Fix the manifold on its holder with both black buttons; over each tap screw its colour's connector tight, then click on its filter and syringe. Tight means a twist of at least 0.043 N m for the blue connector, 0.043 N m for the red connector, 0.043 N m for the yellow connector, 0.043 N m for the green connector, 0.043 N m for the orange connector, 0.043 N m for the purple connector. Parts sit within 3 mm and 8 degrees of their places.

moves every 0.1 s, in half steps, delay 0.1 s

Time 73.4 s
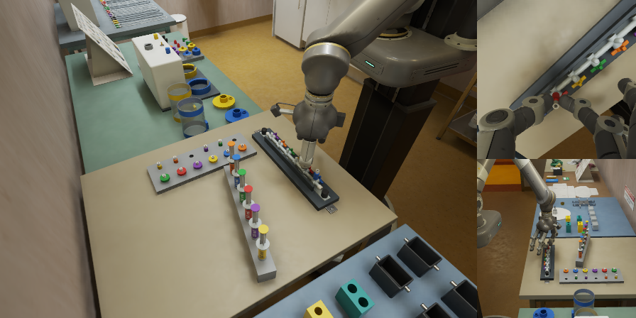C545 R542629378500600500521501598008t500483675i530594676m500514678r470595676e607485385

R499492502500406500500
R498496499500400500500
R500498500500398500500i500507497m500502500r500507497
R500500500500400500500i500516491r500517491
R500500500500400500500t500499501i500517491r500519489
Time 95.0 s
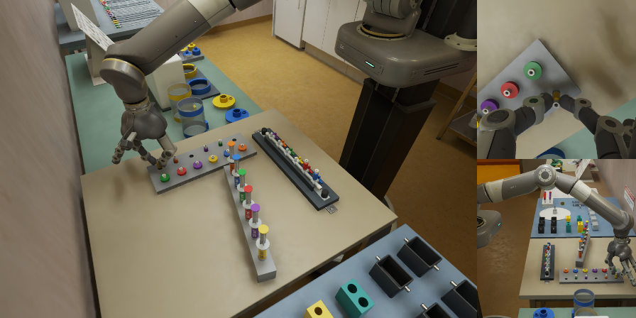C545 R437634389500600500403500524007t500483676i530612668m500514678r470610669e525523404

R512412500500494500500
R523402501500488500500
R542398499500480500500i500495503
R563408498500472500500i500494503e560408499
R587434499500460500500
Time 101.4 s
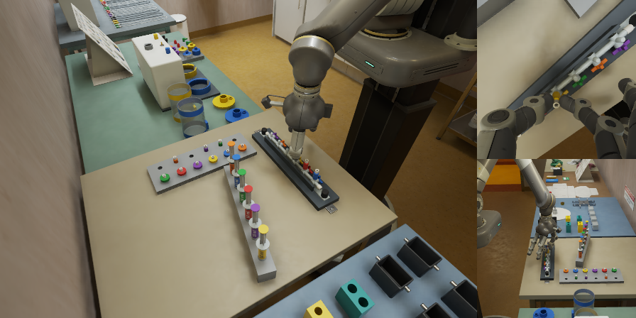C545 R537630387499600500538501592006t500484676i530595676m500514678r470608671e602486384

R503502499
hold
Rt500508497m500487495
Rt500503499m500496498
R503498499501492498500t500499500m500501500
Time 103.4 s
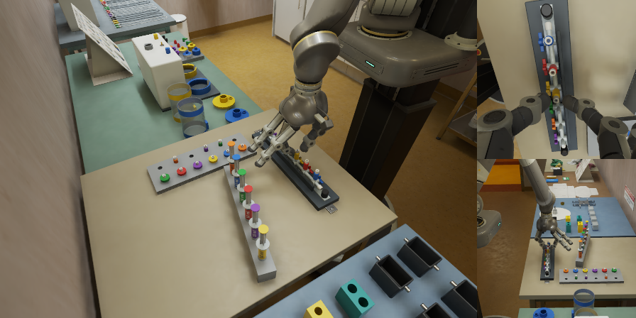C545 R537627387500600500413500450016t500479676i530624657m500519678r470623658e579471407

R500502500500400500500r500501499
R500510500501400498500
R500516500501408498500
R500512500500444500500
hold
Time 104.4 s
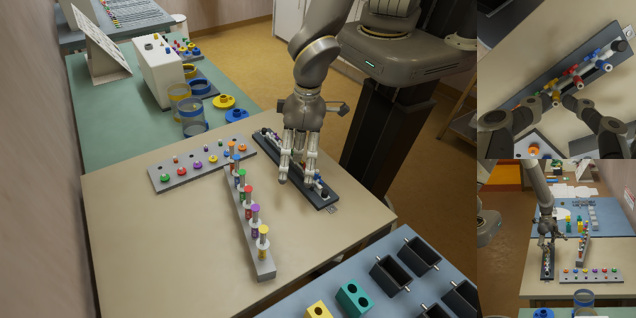C545 R537630387500600500479500402011t500481676i530624657m500516678r470625657e571471411

R500500500500508500500t500500499m500495500
R500500500500524500500t500503498m500495498
R500500500500546500500t500509496i500495504m500487494r500496504
R500500500500572500500t500515494i500493506m500480490r500493506
R500500500500592500500t500516494i500492506m500479490r500493506e526506474
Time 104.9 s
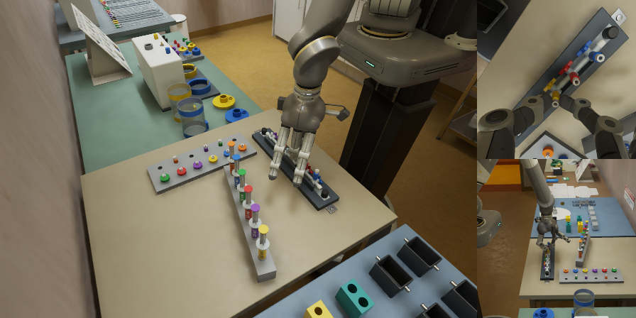C545 R537630387500600500446501416007t500483675i530621660m500513678r470621660e573471409

R499500502500600500500i500492506r500492506
R500500500500602500500i500492506m500479490r500492506
R501500503500602500500i500492505r500492506
R499500502499602502500i500492505r500492505
R500500500500602500500i500492505r500492505e535512468
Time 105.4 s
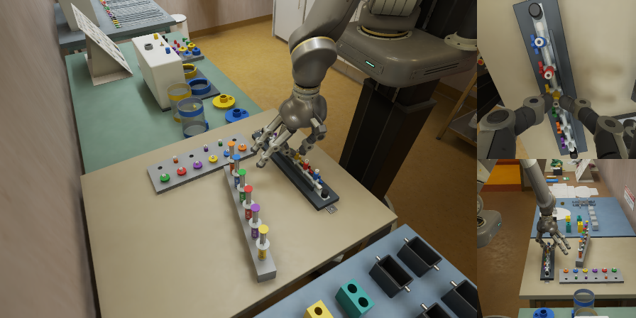C545 R537630387501600500401501490006t500484675i530609668m500513678r470611668e579473403

R502500501500600500500i500492505
R502500501502600501500i500492504r500494504
R501500503502602501500i500491504r500495503
R500500500500602500500
R502502501500600500500i500496502r500499500
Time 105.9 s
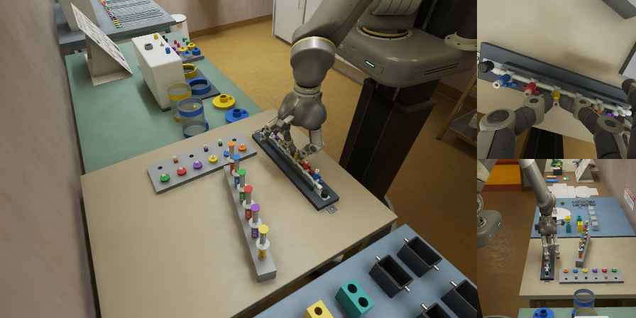C545 R537630387500600500438500578006t500484675i530597675m500513678r470601674e589477394

R502500501500600500500
R502500501500602500500r500499500e546530463
R502502501502602501500r500497501
R502500501502594501500
R500500500500556500500r500496502
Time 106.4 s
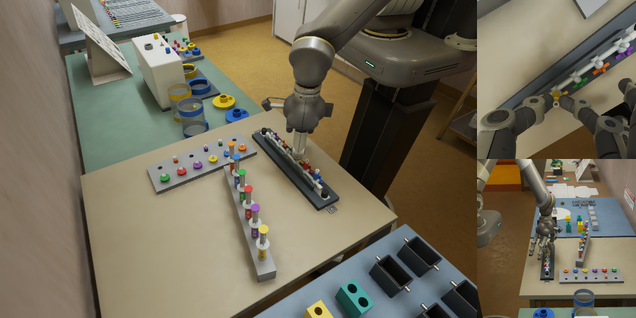C545 R537630387500600500539500592006t500484675i530595676m500513678r470598675e602486383

R500502500500518500500
hold
hold
R502500501500498500500t500511496m500483493r500499500
R502498501500492500500t500504499m500494498r500500499
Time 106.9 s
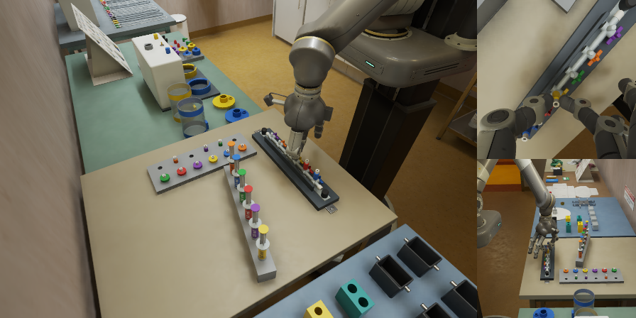C545 R537630387500600500546500589006t500484675i530595676m500513678r470595676e603487382

R500494500500470500500t500499500m500501500r500501500
R500488500500444500500t500498500m500502500
R499488502500422500500t500497499m500503499
R499492502500406500500
R498496499500400500500t500498500
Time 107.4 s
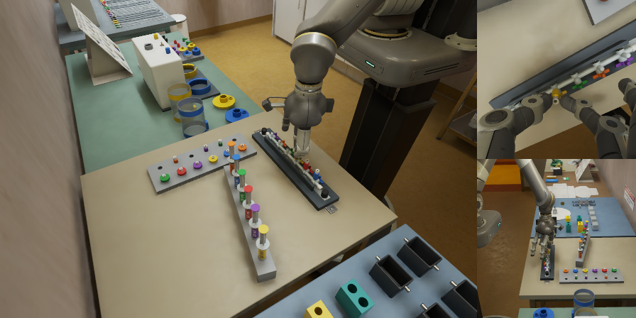C545 R537628388500600500488500599012t500481675i530595676m500516677r470596676e597480390

R498498499500400500500i500504498r500503498
R498498499500400500500i500515492m500501501r500514492
R498498499500400500500i500517491r500520487
R500500500501400498500t500499500i500520487r500520487
R500500500501400498500i500516489m500501500r500515489
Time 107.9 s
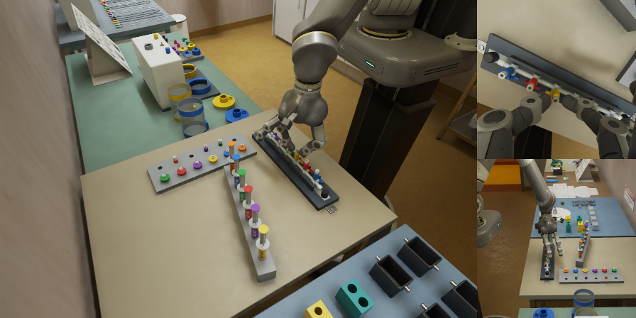C545 R537628387500600500415500553014t500480675i530609668m500518678r470611667e589475398

R500500500500400500500i500511491r500509493e472488525
R500500500500400500500i500506495r500504496
R500500500500400500500i500503497r500503497
R500500500500400500500r500503497
R502500501501400498500r500505496
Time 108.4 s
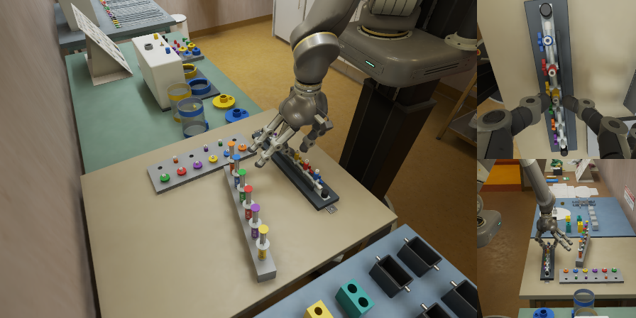C545 R537628387500600500413500450016t500479675i530624657m500519678r470621660e578471407

R500500500501400498500
R500508500500400500500r500503497
R500516500498408499500
R500514500498444499500
R500504500500482500500
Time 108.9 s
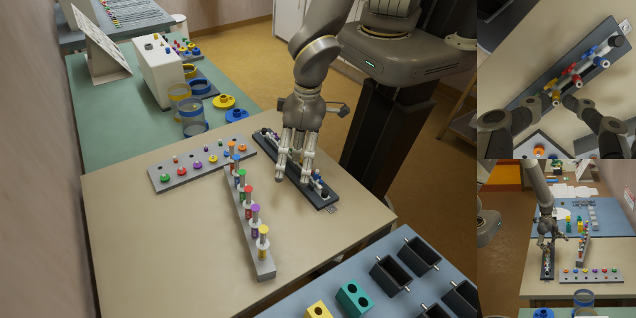C545 R537630387500600500477500403016t500479675i530624657m500519678r470625657e571471411

hold
hold
R500500500500504500500t500503500m500496500
R500500500500504500500t500504500m500495500
R500500500500504500500m500495500
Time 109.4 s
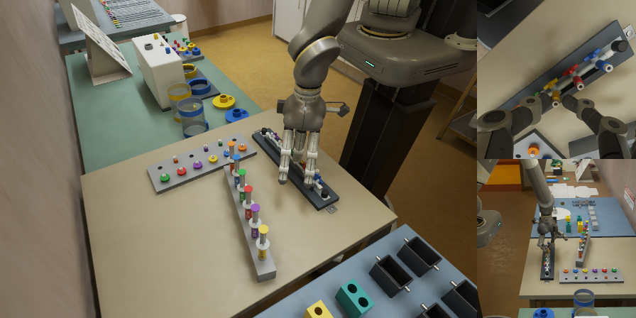C545 R537630387500600500479500402013t500480675i530624657m500517678r470625657e570471411

R500500500500508500500t500499500m500495500
R499500502500524500500t500502499m500496498e511502490
R499500502500546500500t500508497i500496504m500488495r500495504
R500500500500572500500t500514495i500493506m500481491r500493506
R500500500500592500500t500515494i500493506m500479490r500493506
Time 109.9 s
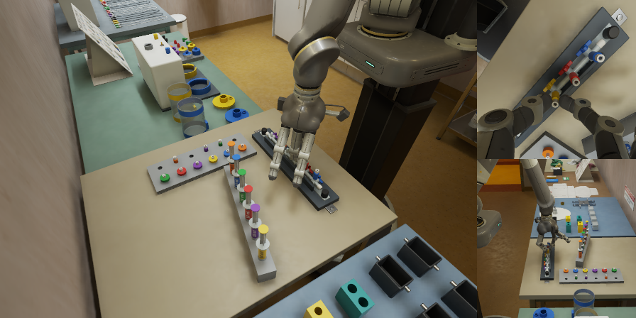C545 R537630387500600500453500412008t500482675i530623658m500513678r470622659e572471410

R500500500500600500500t500515494i500492506m500478490r500492506
R500500500500602500500i500492506r500492506
R501500503500602500500i500492506r500492506
R501500503500602500500i500492505r500492505e534510470
R500500500500600500500i500492505r500492505
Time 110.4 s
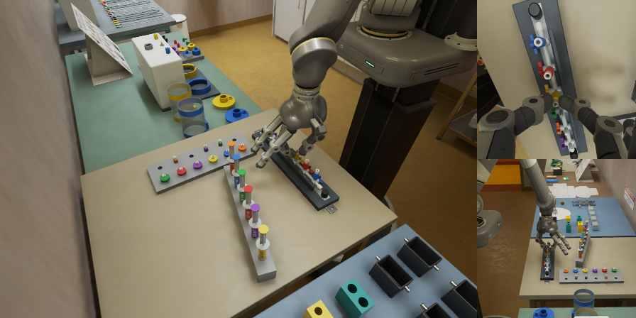C545 R537630387501600500400501500006t500483675i530610669m500513678r470609669e581474401

R500500500500600500500i500492505r500492505
R502500501500602500500i500492505r500492505
R502502501502602501500
R502500501502600501500
R502500501500600500500e543524464
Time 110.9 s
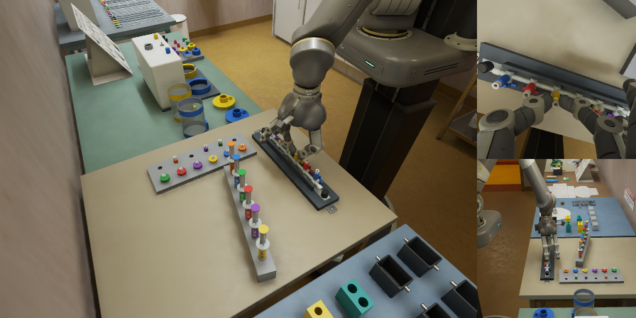C545 R537630387500600500437500578006t500484675i530600675m500513678r470600675e588477394

R502502501500602500500
R502500501502602501500
R502500501502602501500
R500502500500594500500
R500502500500556500500
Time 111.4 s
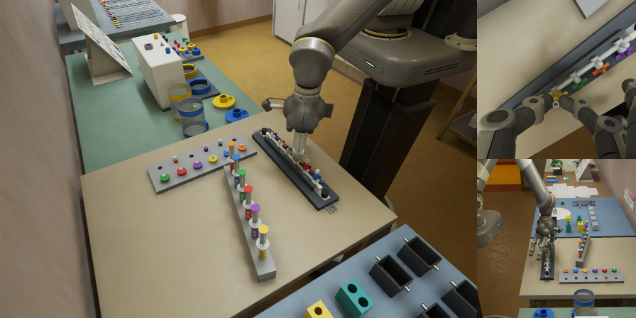C545 R537630387500600500531500595006t500484675i530599675m500513678r470599675e600485384

R500500500500518500500
hold
hold
Rt500507497m500489495
R500498500500492500500t500501500m500499500
R500494500500468500500t500498500m500501500
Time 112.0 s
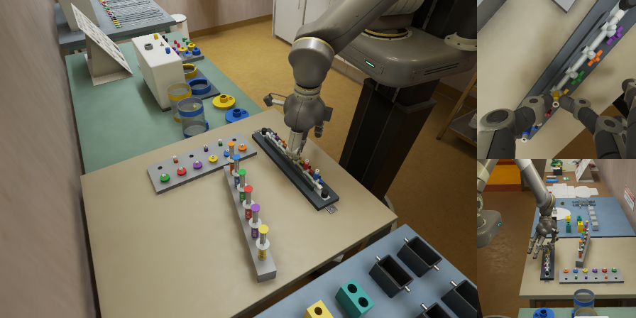C545 R537630387500600500545500589007t500483675i530599675m500513678r470599675e603487382

R500488500500444500500t500497500m500502500
R500488500500422500500m500502499
R499492502500406500500i500503498m500503500r500503498
R500496500500400500500i500514491m500503500r500514491
R498498499500400500500i500515490r500519487
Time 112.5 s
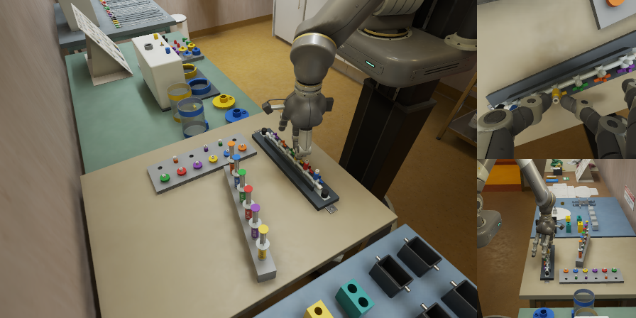C545 R537628387500600500478500598013t500481675i530601674m500517678r470600674e595479391

R498498499500400500500t500499500i500516489r500516489
R500500500500400500500i500514490r500513490e466482530
R500500500500400500500i500510492r500508493
R500500500500400500500i500506495r500506495
R500500500501400498500
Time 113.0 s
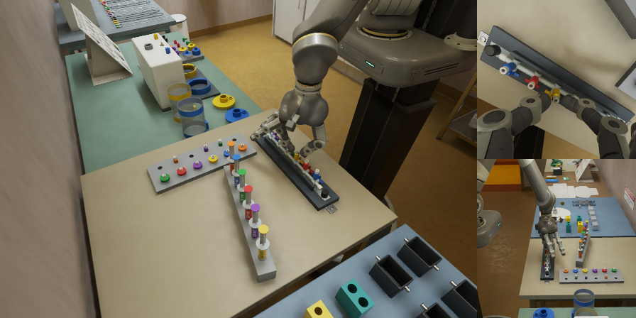C545 R537628387500600500411500545015t500480675i530622660m500518678r470621660e587474398

R500500500501400498500
R500498500498400499500
R500498500498400499500e474492526
R500500500500400500500
R501502498500400500500
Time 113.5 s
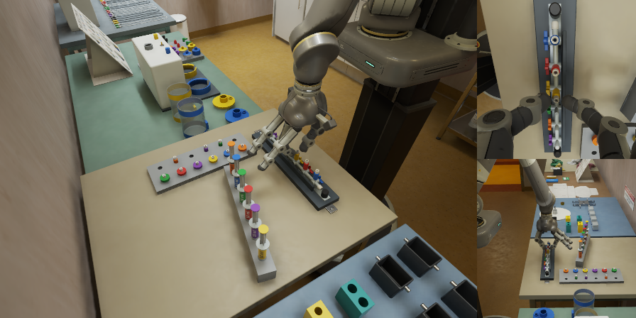C545 R537628387500600500419500442015t500480675i530624657m500518678r470625657e577471408

R500510500500400500500
R499516502500408500500
R500512500500444500500
hold
R500500500500500500500
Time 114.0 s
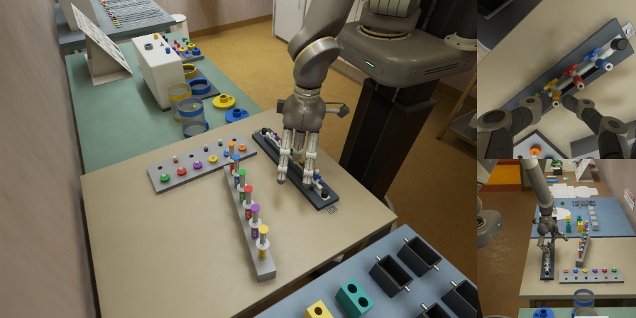C545 R537631387500600500480500402015t500480675i530624657m500518678r470625657e570471411

hold
hold
hold
Rt500504500m500495500
R500500500500502500500
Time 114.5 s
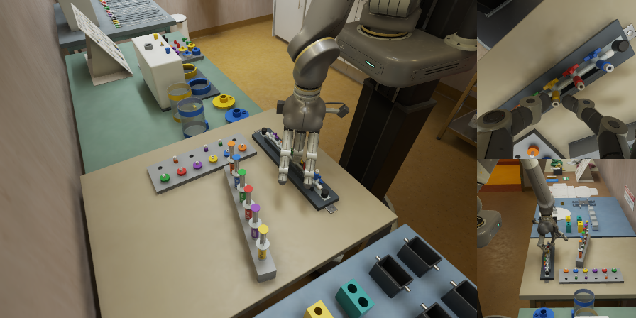C545 R537631387500600500480500402015t500480675i530624657m500518678r470625657e570471411

R500500500500504500500m500495500
R500500500500508500500t500499500m500499500
R500500500500524500500t500506498i500497502m500490496r500497503
R500500500500546500500t500513494i500493506m500479490r500493506
R500500500500572500500t500519492i500493506m500472486r500493506
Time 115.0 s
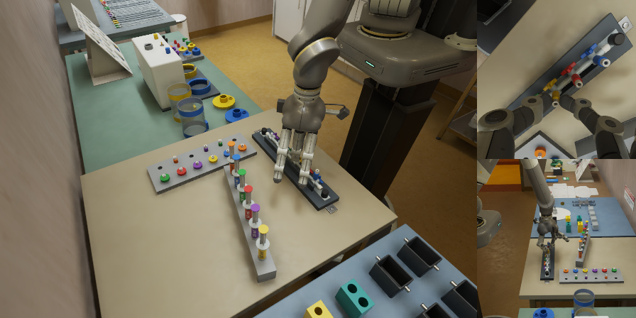C545 R537631387500600500460500408007t500482675i530621660m500513678r470622659e572472409

R502500501500592500500i500492506m500474487r500492506
R501500503500600500500i500492506m500474487r500492506
R499500502500602500500i500492506r500492506e531508470
R500500500500602500500i500492505r500492505
R502500501500600500500i500492505r500492505
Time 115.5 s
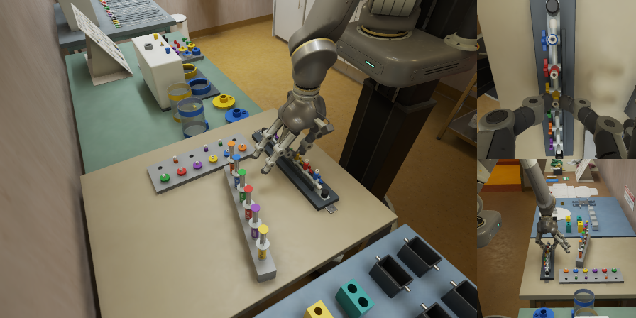C545 R537631387500600500402500480006t500483675i530610669m500512677r470610668e579474402

R502500501500600500500i500492505r500492505
R500500500500602500500i500492504r500492505
R502500501500602500500
R502500501502600501500e543520464
R500500500502600501500i500495502r500498501
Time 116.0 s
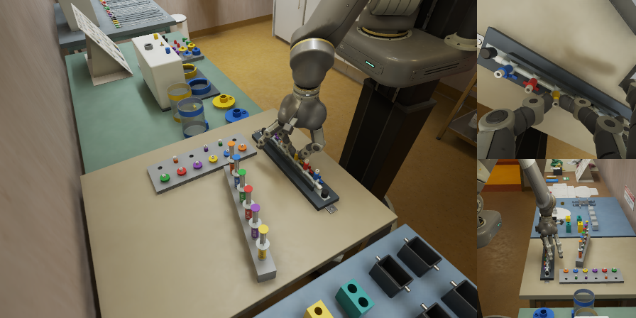C545 R537631387501600500423501564006t500483675i530599674m500513677r470600674e586476396

R500500500500602500500
R502500501500602500500
R502500501500602500500
R503500499502602501500e547534464
R500500500502594501500
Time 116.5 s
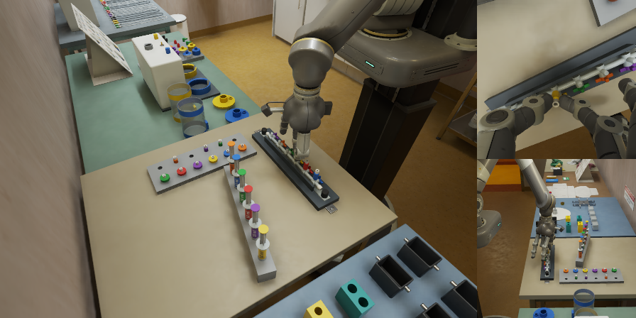C545 R537631387500600500512500599005t500484675i530595676m500512677r470599675e597483386

R500500500500558500500
hold
hold
hold
R499502502500502500500t500509496m500487494
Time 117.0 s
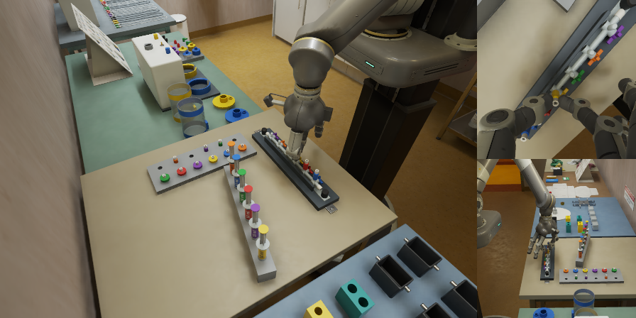C545 R537630387500600500546500589005t500484675i530595676m500512677r470599675e603488382

R499500502t500501500m500499500
Rt500498500m500501500
R500496500t500497500m500502500
R502484501t500496500m500503500
R498468503500498500500t500494500i500509496m500508500r500507496
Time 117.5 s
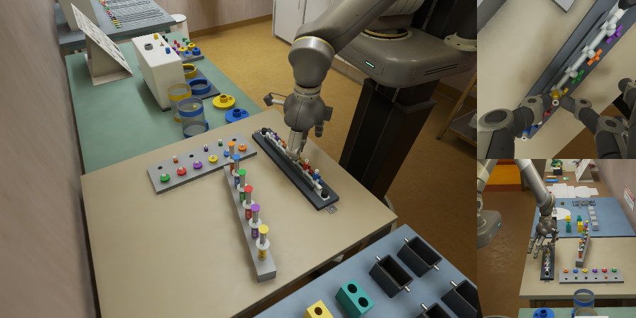C545 R537630387500600500547500589010t500481675i530595676m500514678r470599675e603487382

R483456508500486500500i500517491r500515491
R466454516500468500500i500517490r500516490
R443466525500450500500i500516489r500514490
R429480532500436500500i500514489r500510492
R419490536500430500500i500511492r500509492
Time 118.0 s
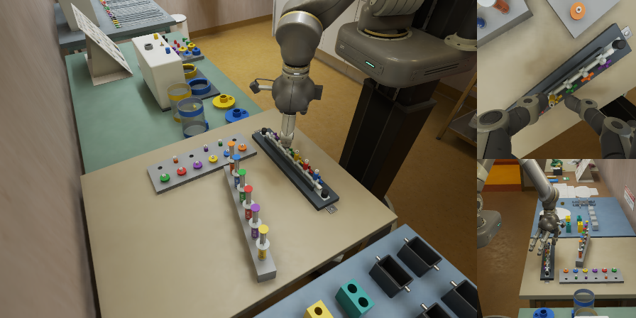C545 R528619392500600500518500598023t500476675i530615664m500522678r470617664e599480390

R418496537500428500500i500507495
R418498537500426500500e421500522
R420500538499426502500i500501499
R421500537499426502500r500501499
R419502536500428500500
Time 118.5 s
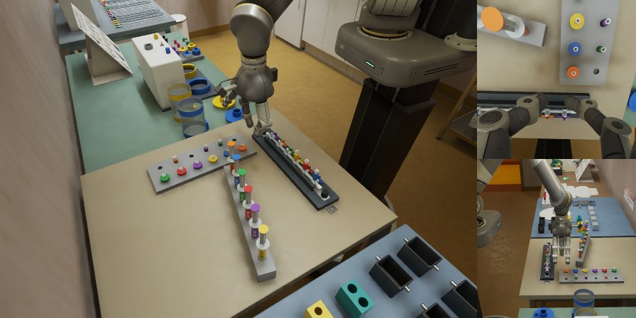C545 R503619403500600499443501582023t500476675i530624657m500522678r470624657e571478400

R422510535502430501500
R429518532499434502500
R438528529499444502500
R449540526499454502500
R466546516499468502500
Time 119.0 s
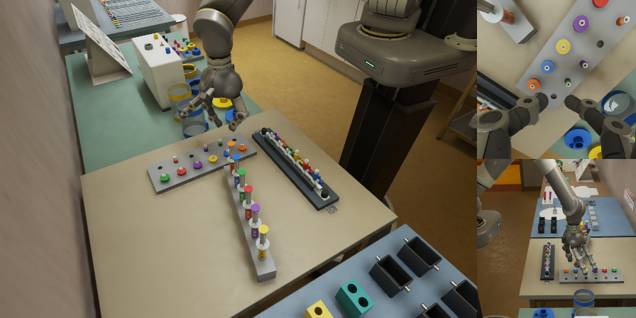C545 R484625412501600500407501536023t500476675i530625657m500522678r470624657e552484407

R480546508499482502500
R492536504
R497524501502498501500
R500512500
R501504498
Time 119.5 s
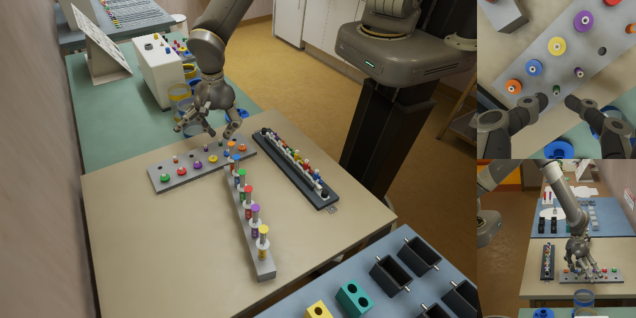C545 R481634413501600500404501528023t500476675i530625657m500522678r470624657e545490407

hold
R502500501
hold
R500510500499502502500
R498520499
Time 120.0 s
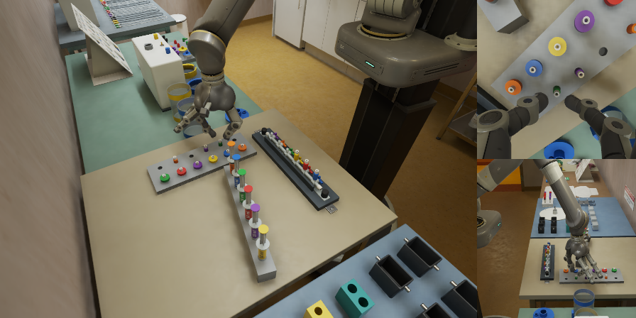C545 R481634413500600500404500528023t500476675i530625657m500522678r470624657e545490407

R498526499
R500526500
R502520501
R500514500
hold
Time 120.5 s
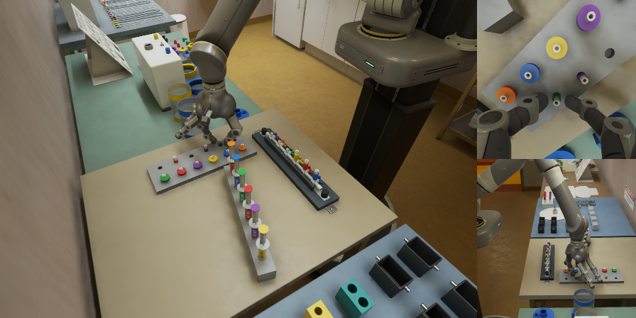C545 R481641413500600500404500529023t500476675i530625657m500522678r470624657e542494407

hold
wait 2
Rt500504500m500496500
hold
Rm500496500
Rt500504500m500496500
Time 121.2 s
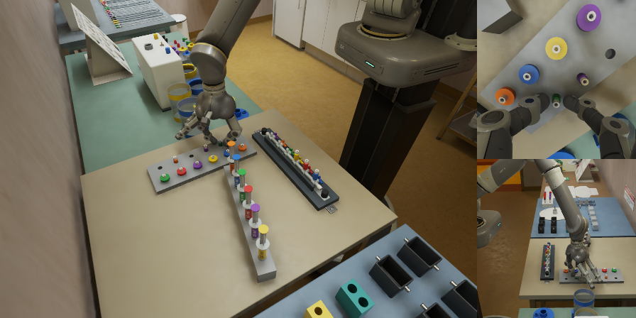C545 R481641413500600500404500529016t500479675i530625657m500519678r470624657e542494407

Rm500496500
Rt500503500m500496500
Rt500503500m500495500
Rt500499501m500499500
Rt500502499i500498501m500496498r500499502
Rt500505498i500494505m500492496r500496504
Rt500507497i500493506m500489495r500493506
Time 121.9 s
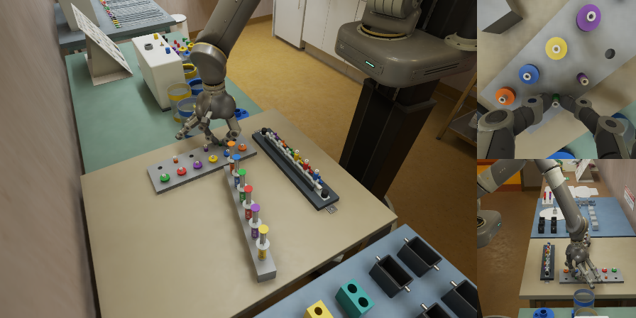C545 R481641413500600500404500529009t500482676i530623658m500514678r470624657e542494407

Ri500492506r500493506
R502492501i500492506m500491497r500492506
R502476501t500507498i500492506r500492506
R500456500i500492505r500492506
R503438499498498499500i500492505r500492505e533466505
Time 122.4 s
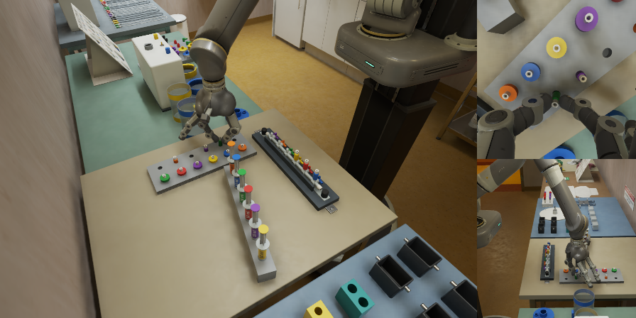C545 R481636413500600500404500529007t500483675i530610668m500513677r470612667e545490407

R509420497498492499500i500492505m500490496r500492505
R519406493500482500500i500492505r500492504
R535402490500468500500i500492504r500492504
R557408482500452500500
R573430476500438500500i500495502r500493503
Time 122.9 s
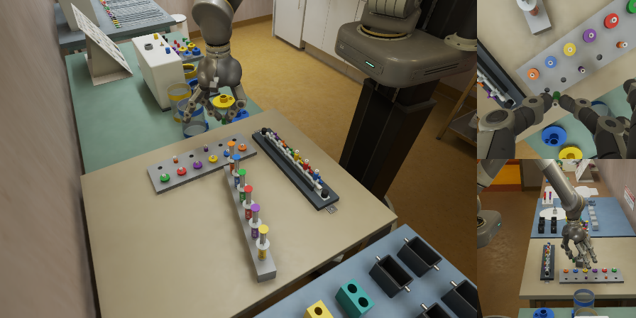C545 R489611410499600498400499504007t500483675i530598675m500513677r470600674e562473415

R580460473500430500500
R580482473500428500500i500497501r500496502
R581494472500426500500
R582502473500426500500
R584508474500428500500
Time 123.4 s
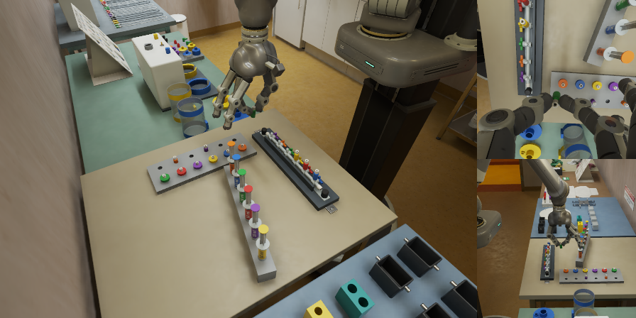C545 R510605403499600497417497444007t500483675i530594676m500513677r470595676e574464425

R580520473500432500500
R573536476499436502500
R561552480499446502500
R543562485498462499500
R527562491498478499500
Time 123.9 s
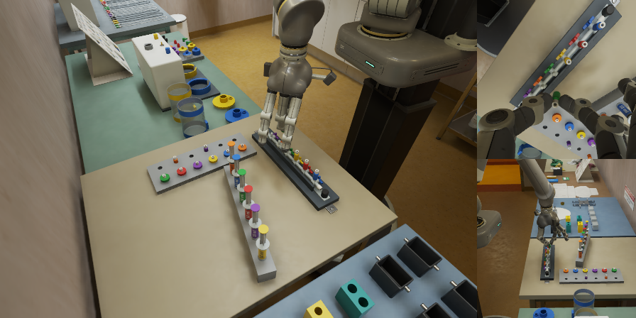C545 R531617396499600496466496406007t500483675i530594676m500513677r470595676e575464425

R511554498500490500500
R504542501e473520472
R503530499497500501500e479516481
R500518500e484508492
R499506502500500500500e491504499
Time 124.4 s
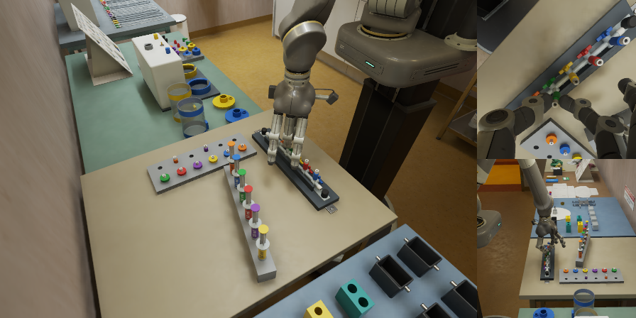C545 R532627396499600496470496405007t500483675i530594676m500513677r470595676e569468419

Re499500502
hold
R500500500
R500500500503500499500
R500502500506500499500
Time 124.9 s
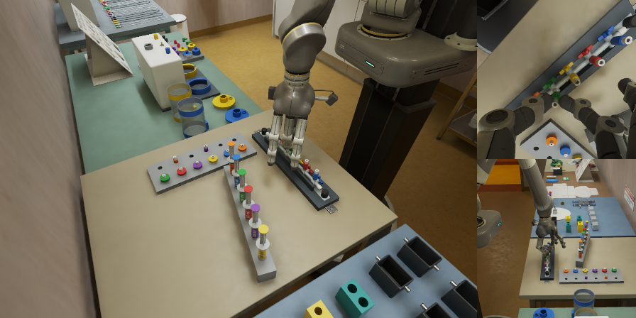C545 R532628396499600496470496405007t500483675i530594676m500513677r470595676e568469419

R499502497508500498500
R499502497509500497500
R499502497509500497500
R498502499511500498500
R500504500
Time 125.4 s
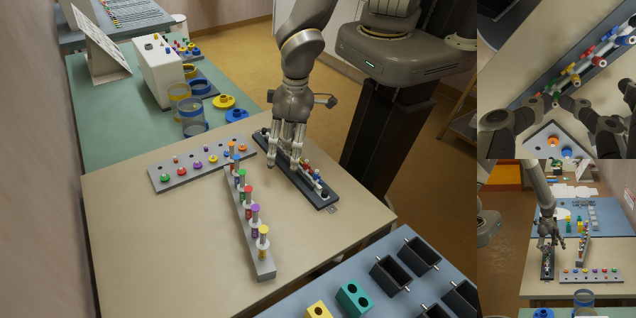C545 R532628396502600506470506405007t500483675i530594676m500513677r470595676e570471412

R501506498503500499500t500507497m500491497
R499508502
R499508502m500493498
R500500500m500491497
hold
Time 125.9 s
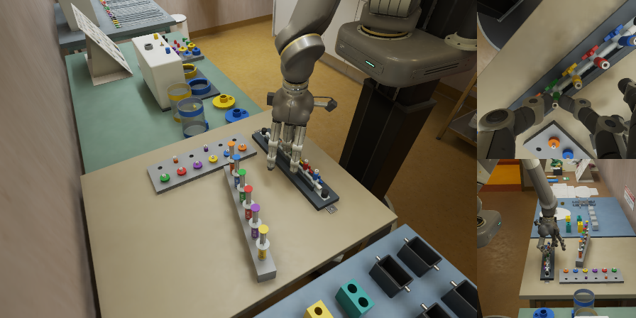C545 R532629396502600507470507405006t500484675i530594676m500513677r470595676e570472410

Rt500507497
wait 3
R499502502500528500500
R499502502499558502500t500510496i500501500m500487495
R499502502499580502500m500486495
R498502503499594502500
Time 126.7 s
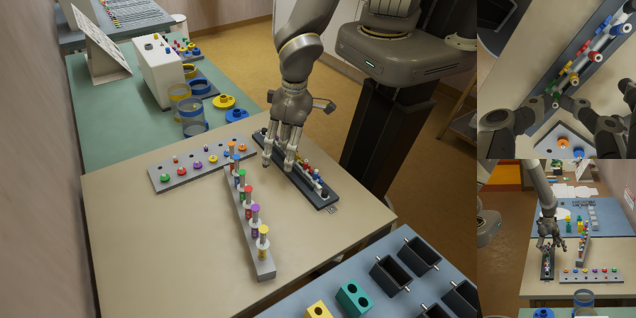C545 R532629396503600505444506417005t500484675i530595676m500513677r470595676e571472409

R498502503499602502500t500510496i500499500m500486494
R501502503499604502500
R501502503499602502500e521506475
R501502503501602503500
R501502503501602503500
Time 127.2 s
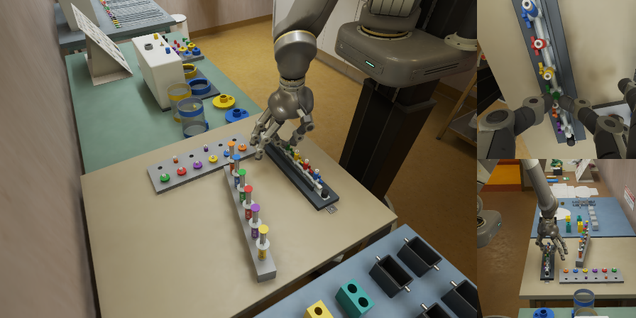C545 R532629396504600500401504490005t500484675i530594676m500512677r470595676e575473405

R502502504501602503500
R503502502501602503500
R503502502503602502500
R503504499503602502500
R503504499502602501500e544528455
